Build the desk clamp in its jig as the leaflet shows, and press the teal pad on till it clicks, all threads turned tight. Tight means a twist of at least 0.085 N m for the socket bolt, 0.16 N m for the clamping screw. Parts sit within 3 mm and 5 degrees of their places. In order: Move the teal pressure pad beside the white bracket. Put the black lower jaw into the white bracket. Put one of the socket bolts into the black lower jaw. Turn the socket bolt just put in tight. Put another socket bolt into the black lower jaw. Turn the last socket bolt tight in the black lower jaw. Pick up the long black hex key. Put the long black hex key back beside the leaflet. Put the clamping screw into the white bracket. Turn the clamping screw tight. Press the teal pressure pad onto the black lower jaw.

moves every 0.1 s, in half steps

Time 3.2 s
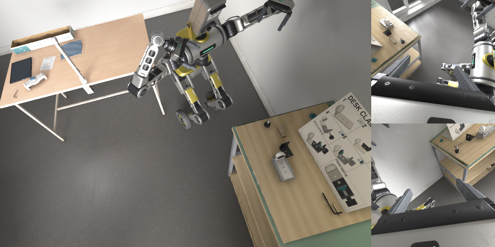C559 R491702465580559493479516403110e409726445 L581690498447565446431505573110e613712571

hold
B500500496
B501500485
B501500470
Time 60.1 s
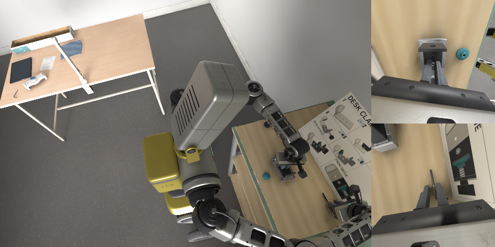C559 R624763299490591541597500524017e563703251 L584763340500600500401501513009e546696401

L498500501501620502500
L499500503501620502500
L499500503500622500500
L499500503500622500500
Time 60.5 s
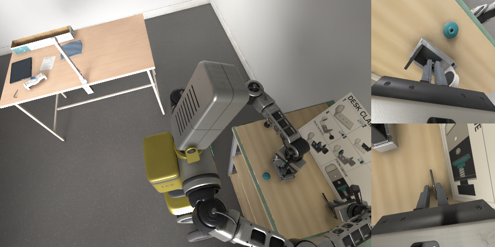C559 R624763299490591541597500524017e563703251 L584763340500600499448501585009e546695400

L499500503502620499500
L499500503502620499500
L499500503502618499500
L501500502501600502500
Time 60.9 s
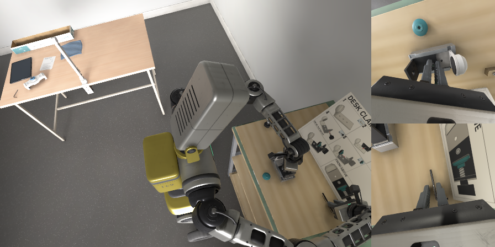C559 R624763299490591541597500524017e563703251 L584763340500600499533500594009e547694400

L501500502501576502500
L501500502502552499500
L501500502502526499510
L501500502500468500505
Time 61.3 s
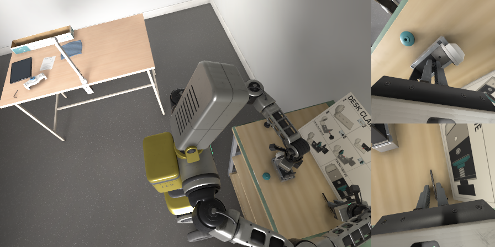C559 R624763299490591541597500524017e563703251 L584763340500600500568500574017e547694400

L501500502500412500500
L498500501500384500500
L497500499500380500500
L500500500500380500500
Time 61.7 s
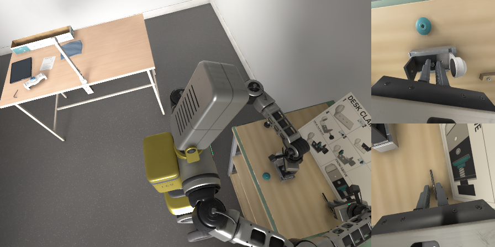C559 R624763299490591541597500524017e563703251 L584763340500600500500500600014e547695400

L500500500500378500500
L500500500500378500500
L499500498500388500500
L500500500500428500500
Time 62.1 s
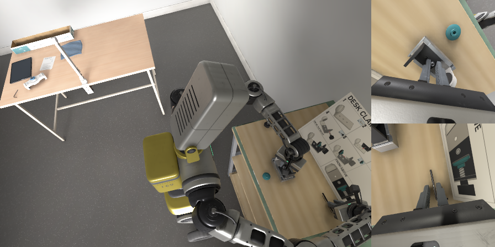C559 R624763299490591541597500524017e563703251 L584763340500600500423500564014e546696400

hold
L500500500
hold
L500500500500492500500
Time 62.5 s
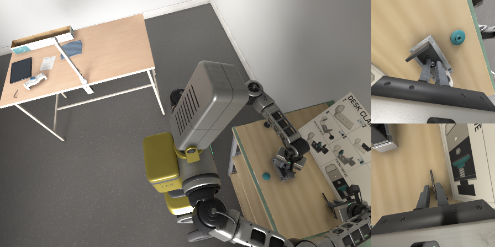C559 R624763299490591541597500524017e563703251 L584763340500600500416500555014e546696400

L500500500500450500500
L499500498499406498500
L499500498499384498500
L500500500500380500500
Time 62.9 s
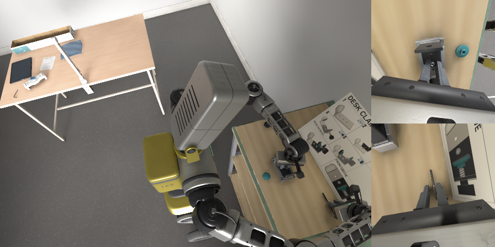C559 R624763299490591541597500524017e563703251 L584763340500600500400500500014e546696401

L500500500500380500500
L502500499500378500500
L502500499500378500500
L500500500500380500500
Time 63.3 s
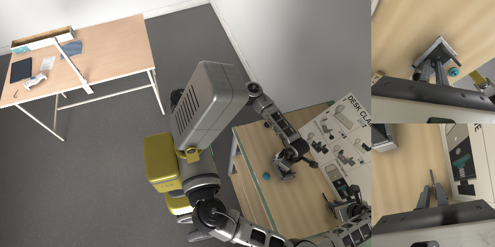C559 R624763299490591541597500524017e563703251 L584763340500600500437500422014e546698400

L500500500500380500500
L502500499500378500500
L502500499500378500500
L500500500500380500500
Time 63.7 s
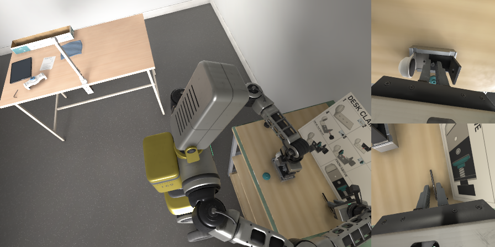C559 R624763299490591541597500524017e563703251 L584763340500600500521500402014e546699400

L501502502500380500500
L501500502500382500500
L500500500500400500500
L500500500500424500500
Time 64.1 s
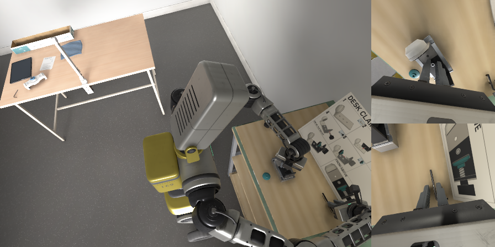C559 R624763299490591541597500524017e563703251 L585763340500600500587500450014e546701400

L500500500500446500500
L500500500500472500486
L500500500500532500500
L500500500500590500500
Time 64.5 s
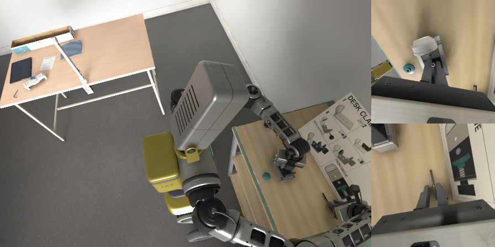C559 R624763299490591541597500524017e563703251 L585763340500600500593500463009e545701400

L499500498500616500500
L499500498500620500500
L499500498500622500500
L497500499500622500500
